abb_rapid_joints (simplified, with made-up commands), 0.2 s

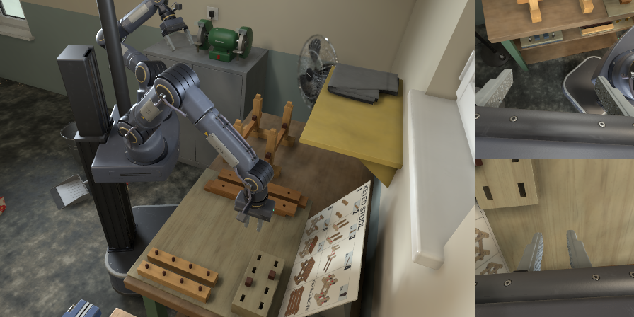R joints 34 32 -9 83 -7 53 80, 423 -514 135, 4 8 -100, -88 47 0, 31. L joints -45 -66 -31 111 -31 99 -40, 190 382 376, 43 -44 -79, -71 -70 0, 110. Torso joints 564. Base. Camera 265 -1165 928, 11 77 -62, 99 -10 5
T_ROB_R: MoveAbsJ [34.1,32.2,-8.6,83.2,-6.8,53.2,80.2], v10, fine, tool0;
T_ROB_R: g_MoveTo 31.0;
T_ROB_L: MoveAbsJ [-45.0,-66.0,-31.1,111.4,-31.3,98.6,-39.5], v10, fine, tool0;
T_ROB_L: g_MoveTo 109.7;
Set_torso [563.6];
Set_base [0.0,0.0,0.0];

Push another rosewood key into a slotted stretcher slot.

T_ROB_R: MoveAbsJ [43.4,36.1,-6.4,73.3,-1.5,58.6,69.6], v300, fine, tool0;
